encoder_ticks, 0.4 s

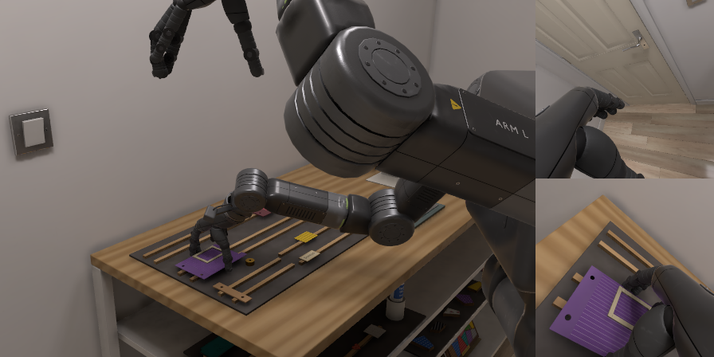R joints 27 19 -12 84 -4 -78 43, 560 -337 25, 2 -2 -100, 82 -57 3, 91, tips 15 -6 124, 24 100 126, 6 100 125, -10 41 59, -21 41 54. L joints 112 22 -61 88 74 -112 59, 468 82 530, 0 0 -100, -100 0 0, 96, tips 15 12 123, 21 -106 124, 4 -106 125, -13 -107 122, -28 -104 102. Torso joints 361. Base. Camera 331 787 646, 8 -93 -35, -100 -9 0
2351,2262,1915,3000,2005,1163,2537,91,15,-6,124,24,100,126,6,100,125,-10,41,59,-21,41,54,3318,2301,1355,3052,2887,776,2721,96,15,12,123,21,-106,124,4,-106,125,-13,-107,122,-28,-104,102,361,0,0,2048

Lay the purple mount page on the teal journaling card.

2364,2265,1920,3023,2011,1131,2527,76,15,4,125,24,95,126,6,95,125,-10,41,59,-21,41,53,3318,2301,1355,3052,2887,776,2721,96,15,12,123,21,-106,124,4,-106,125,-13,-107,122,-28,-104,102,361,0,0,2048
